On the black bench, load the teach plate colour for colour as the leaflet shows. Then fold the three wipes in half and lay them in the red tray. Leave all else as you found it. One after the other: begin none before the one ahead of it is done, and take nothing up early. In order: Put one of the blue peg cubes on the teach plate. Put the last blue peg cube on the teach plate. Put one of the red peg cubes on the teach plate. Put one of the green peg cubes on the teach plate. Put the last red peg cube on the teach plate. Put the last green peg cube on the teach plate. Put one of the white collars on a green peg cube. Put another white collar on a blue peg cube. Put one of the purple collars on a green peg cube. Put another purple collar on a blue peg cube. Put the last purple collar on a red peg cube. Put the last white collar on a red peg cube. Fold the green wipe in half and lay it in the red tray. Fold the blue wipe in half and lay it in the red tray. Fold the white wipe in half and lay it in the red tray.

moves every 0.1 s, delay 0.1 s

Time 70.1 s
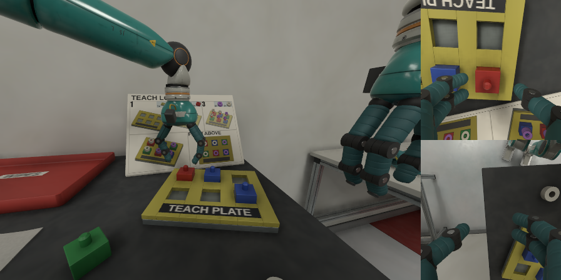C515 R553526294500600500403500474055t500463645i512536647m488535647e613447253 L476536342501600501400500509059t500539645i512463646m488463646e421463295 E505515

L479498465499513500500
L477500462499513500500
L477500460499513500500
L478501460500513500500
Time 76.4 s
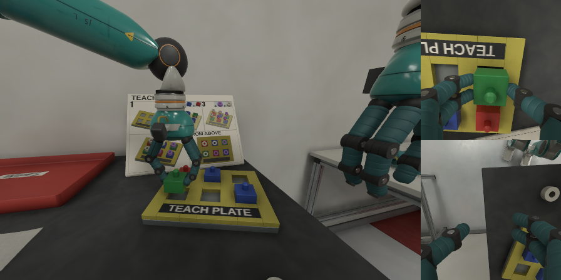C515 R553526294500600500403500474055t500463645i512536647m488535647e613447253 L476543326500600500400500508039t500528645i512472646m488472647e414461293 E505515

L500502500
hold
hold
L501501501
L501502502
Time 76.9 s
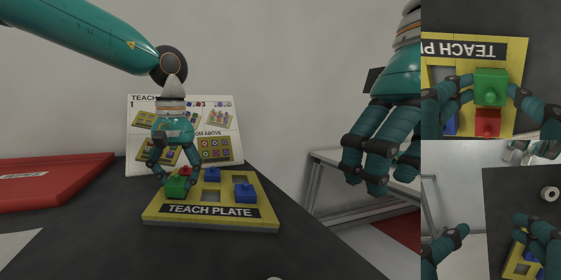C515 R553526294500600500403500474055t500463645i512536647m488535647e613447253 L476545326500600500400500508039t500528645i512472646m488472647e414462293 E505515

L501502502
L501502501
L500503500
L500504499
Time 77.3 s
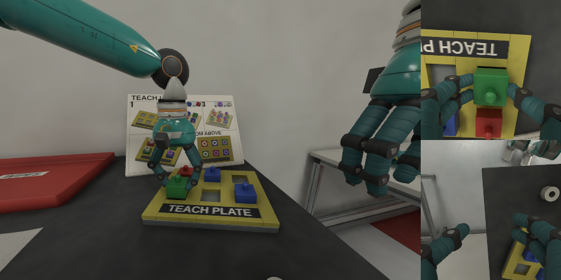C515 R553526294500600500403500474055t500463645i512536647m488535647e613447253 L477546327500600500400500508039t500528645i512472646m488472647e415463293 E505515

L500504499
L500504500
L500504500
L500503500
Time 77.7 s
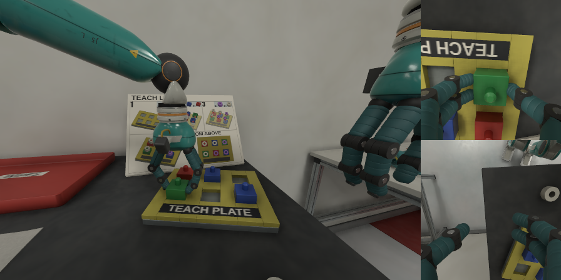C515 R553526294500600500403500474055t500463645i512536647m488535647e613447253 L477548327500600500400500508039t500528645i512472646m488472647e415464294 E505515

L500503500
hold
L500501500
hold
hold
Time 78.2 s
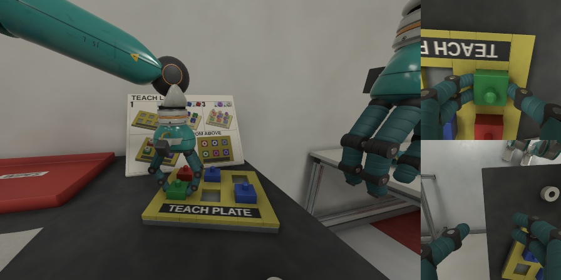C515 R553526294500600500403500474055t500463645i512536647m488535647e613447253 L477549327500600500400500508038t500528645i512472646m488472647e415465294 E505515

Lt500490497i500508498m500508498
Lt500499500i500501500m500501500
Lt500501500i500499500m500499500
Lt500502500i500497500m500497500
Lt500503500i500496500m500496500
Lt500507500i500493500m500493500
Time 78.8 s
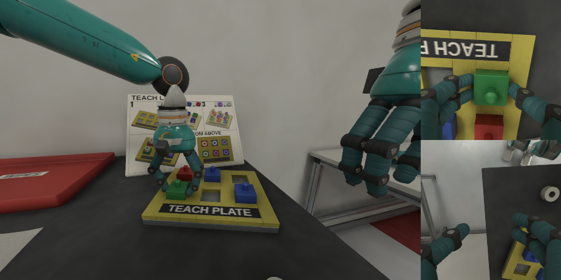C515 R553526294500600500403500474055t500463645i512536647m488535647e613447253 L477549327500600500400500508042t500530645i512471646m488471647e415465294 E505515

Li500495500
L500500500
hold
hold
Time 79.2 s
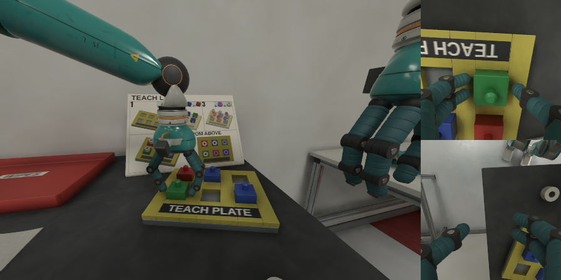C515 R553526294500600500403500474055t500463645i512536647m488535647e613447253 L477549327500600500400500508056t500537645i512465646m488464647e415465294 E505515

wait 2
L500492500t500502500i500497500m500498500
L500482500
L499472499
L497467497
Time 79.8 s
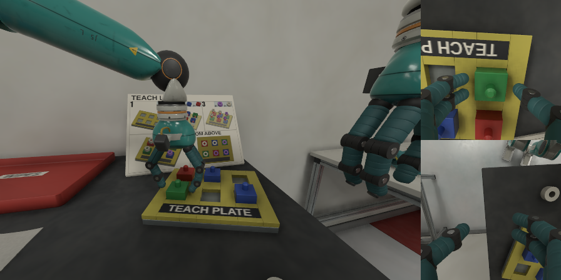C515 R553526294500600500403500474055t500463645i512536647m488535647e613446253 L477547327500600500400500508058t500538645i512464646m488463647e415463293 E505515

L491467491500501500500
L484473484499503500500
L479482478499505500500
L475489475500507500500
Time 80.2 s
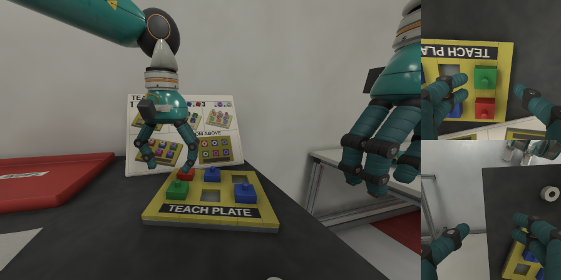C515 R553526294500600500403500474055t500463645i512536647m488535647e613447253 L473532323500600500400500510060t500539645i512462646m488462647e409455290 E505515

L474492473500507500500
L474492473499506500500
L476493475499505500500
L479495478499505500500e478493482
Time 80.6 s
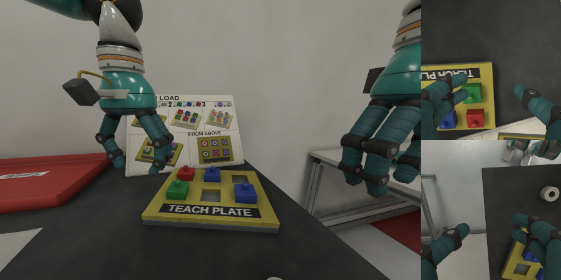C515 R553526294500600500403500474055t500463645i512536647m488535647e613447253 L462528311500600501402500520060t500539645i512462646m488462647e395451282 E505515

L483496483499504500500e484495486
L488497488499503500500e488495489
L494499494e494499495
hold
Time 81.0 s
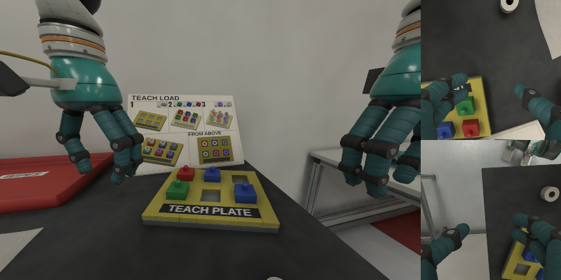C515 R553526294500600500403500474055t500463645i512536647m488535647e613447254 L454526303500600500403500526060t500539645i512462646m488462647e387449276 E505515

hold
hold
hold
B499502500
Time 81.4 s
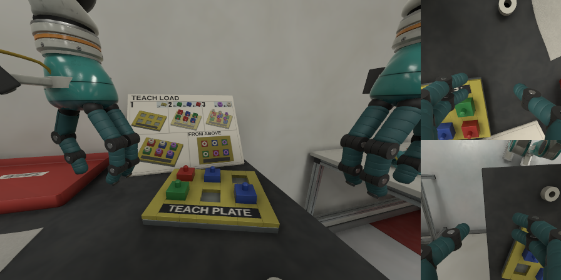C515 R553526294500600500403500474055t500463645i512536647m488535647e613447253 L454526303500600500403500526060t500539645i512462646m488462647e387449275 E505515

B498505499
B497507499
B496509499
B496511498
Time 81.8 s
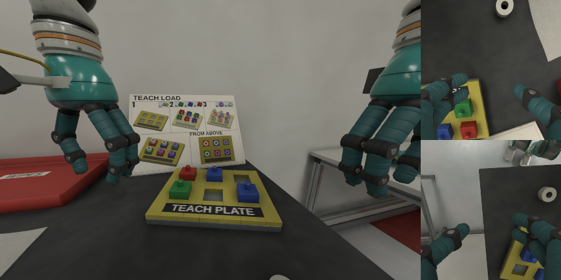C515 R553526294500600500403500474055t500463645i512536647m488535647e614447253 L454526303500600500403500526060t500539645i512462646m488462647e388449275 E505515

B495514498
B494516498
B493518497
B492520497
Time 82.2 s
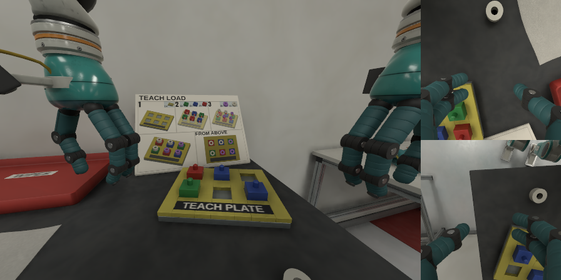C515 R553526294500600500403500474055t500463645i512536647m488535647e614447254 L454526303500600500403500526060t500539645i512462646m488462647e388449275 E505515

B491522497
B490523497
B490525496
B489527496
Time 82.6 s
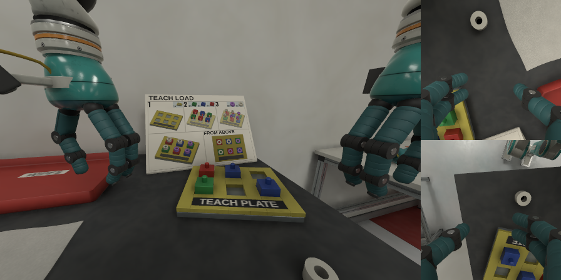C515 R553526294500600500403500474055t500463645i512536647m488535647e614447254 L454526303500600500403500526060t500539645i512462646m488462647e388449275 E505515

B488529496
B488531496
B487532495
B487533495
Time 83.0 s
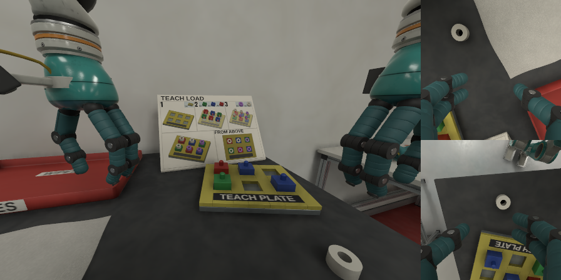C515 R553526294500600500403500474055t500463645i512536647m488535647e615447254 L454526303500600500403500526060t500539645i512462646m488462647e389449276 E505515

B486535495
B486536495
B485536494
B485537494
